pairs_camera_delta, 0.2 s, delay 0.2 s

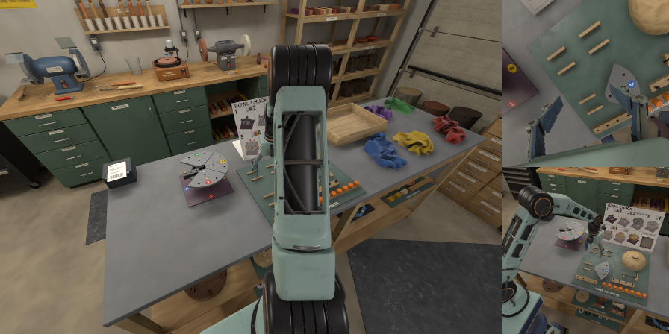R 80 24 864, -1 73 68, 99 -11 12, 107. Base. Camera 716, 0 -73 -68

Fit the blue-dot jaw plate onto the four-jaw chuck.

position x=+91 y=+38 z=+6 rotation rx=+0.1 ry=-10.7 rz=-10.5 | base forward=+0 left=+0 turn_left=+0.0
